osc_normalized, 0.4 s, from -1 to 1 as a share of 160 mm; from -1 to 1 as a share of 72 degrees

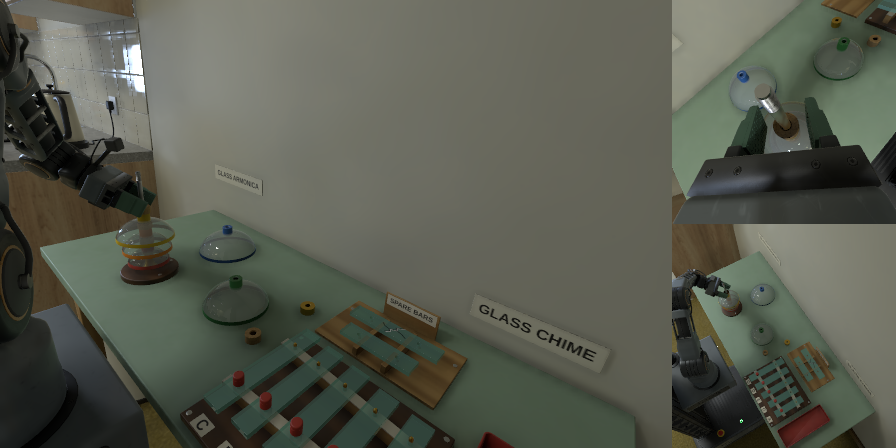R 367 329 173, 67 -55 -50, -64 -77 -1, 49. Camera 84 -444 439, 73 58 -36, 64 -76 8

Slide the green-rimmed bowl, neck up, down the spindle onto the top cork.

[-0.212, 0.128, 0.080, 0.000, 0.000, 0.000, 0.02]
